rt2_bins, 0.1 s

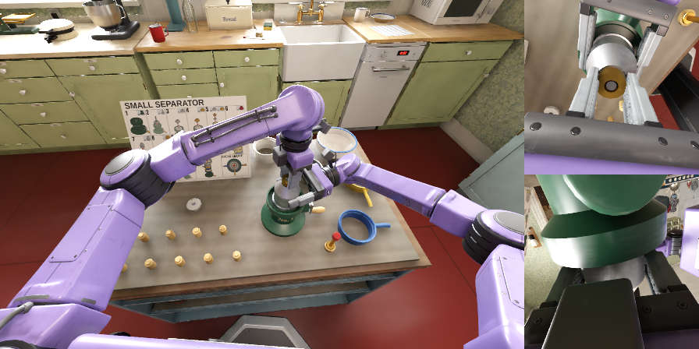R 479 -45 152, -39 91 -12, -92 -40 0, 72. L 480 -47 216, 0 0 -100, -89 -45 0, 33. Base. Camera 128 4 642, 65 4 -76, 6 -100 0

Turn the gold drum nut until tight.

0 128 128 128 128 128 128 88 128 128 128 128 128 89 255 128 128 128
